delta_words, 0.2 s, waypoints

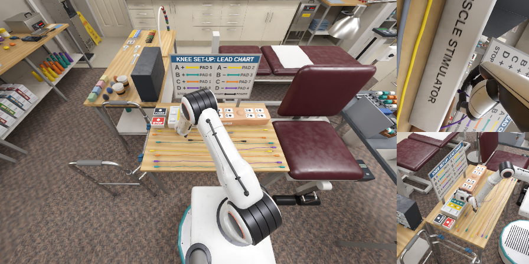R 47 779 756, 83 29 48, -50 0 87, 0, tips 25 55 155, 27 81 157, 9 64 89, -14 61 79, -32 59 72. Base. Head 0 54. Camera 864, 0 81 58, 100 0 0

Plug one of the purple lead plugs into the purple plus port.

R right 2 down 2 near 2 tipaway 0 open 1t500498500i500502500m500500500r500500500l501501499 B500500500 E497498
